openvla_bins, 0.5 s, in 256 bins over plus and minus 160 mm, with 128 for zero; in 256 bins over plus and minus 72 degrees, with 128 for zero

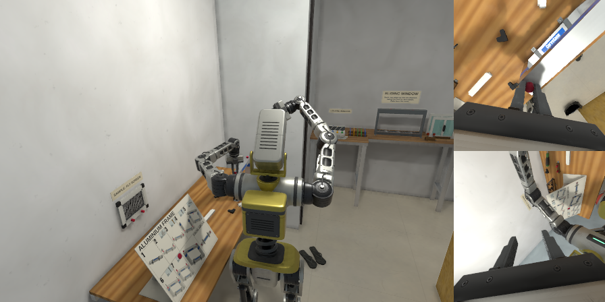R 215 -170 1474, -89 46 -5, 46 89 -7, 50. L 56 139 1813, 6 92 39, 99 -11 11, 17. Base. Camera 1061, -6 -92 -39

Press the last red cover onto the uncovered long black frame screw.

128 128 128 128 128 128 116 129 139 133 128 128 128 1 128 128 128
